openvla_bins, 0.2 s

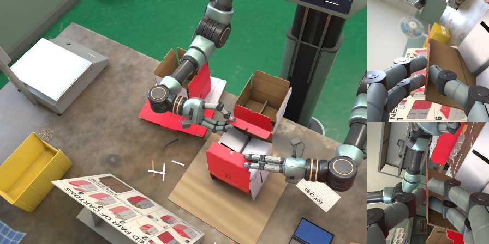R 141 -2 1019, 93 30 -23, -9 76 65, 0, tips 0 -9 145, 12 8 146, -12 6 147. L 186 111 943, -94 -10 32, 30 19 94, 0, tips 0 8 145, 12 -9 147, -12 -9 146. Base. Camera 1151, -12 -51 -85

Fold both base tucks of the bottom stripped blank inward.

128 128 128 128 128 128 9 128 125 128 128 131 128 128 131 128 128 128 128 128 128 128 9 128 130 128 128 125 128 128 126 128 128 128 128
